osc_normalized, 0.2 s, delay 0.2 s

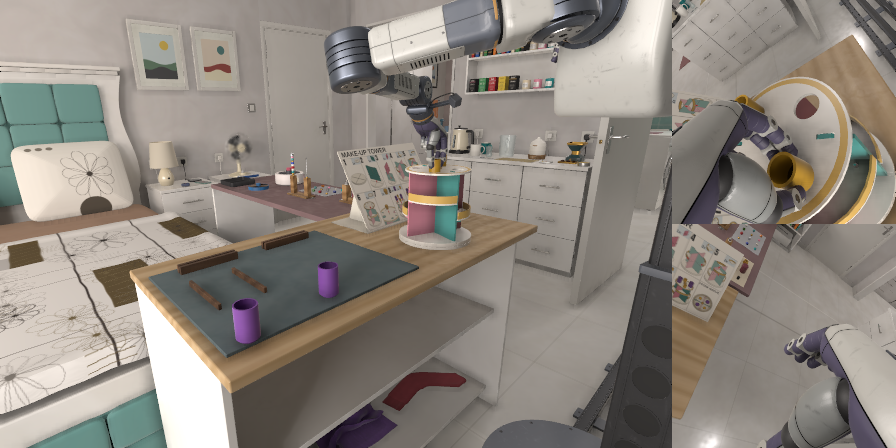R 370 -390 542, 0 0 -100, 100 0 0, 96, tips 15 -12 123, 21 106 124, 4 106 125, -13 107 122, -28 104 102. L 471 70 249, 0 -1 -100, -34 94 -1, 26, tips 15 -26 124, 24 -67 126, 6 -67 125, -10 -43 56, -22 -42 51. Base. Camera -324 876 403, 82 -49 -29, -51 -86 -3

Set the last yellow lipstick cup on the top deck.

[0.000, 0.000, 0.000, 0.000, 0.000, 0.000, -1.00, 0.000, 0.000, 0.000, 0.000, 0.000, 0.000, 0.000, 0.000, 0.000, 0.000, 0.000, 0.000, 0.000, 0.000, 0.000, 0.000, 0.000, 0.000, 0.000, 0.000, 0.000, 0.36, -0.004, 0.075, 0.013, 0.004, -0.049, 0.009, 0.000, -0.045, 0.010, 0.000, 0.000, 0.000, 0.000, 0.000, 0.000, 0.000, 0.000, 0.000]
